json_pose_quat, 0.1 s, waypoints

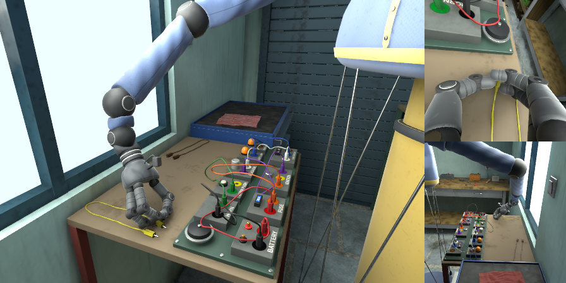R 675 17 13, -43 55 -72, 58 78 24, 0, tips 0 -10 158, 15 -1 156, -15 18 161. Base. Camera 600 581 453, -10 -93 -36, -99 10 1
{"arm": {"position": [0.675, 0.017, 0.013], "rotation": [0.302, -0.251, -0.893, -0.222], "gripper": 0.000, "thumb": [0.000, -0.010, 0.158], "index": [0.015, -0.001, 0.156], "middle": [-0.015, 0.018, 0.161]}, "base": [0.000, 0.000, 0.000]}

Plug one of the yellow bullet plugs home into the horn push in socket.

{"arm": {"position": [0.675, 0.001, 0.057], "rotation": [0.302, -0.252, -0.893, -0.219], "thumb": [0.000, 0.004, 0.148], "index": [0.015, -0.007, 0.152], "middle": [-0.015, -0.003, 0.150]}}
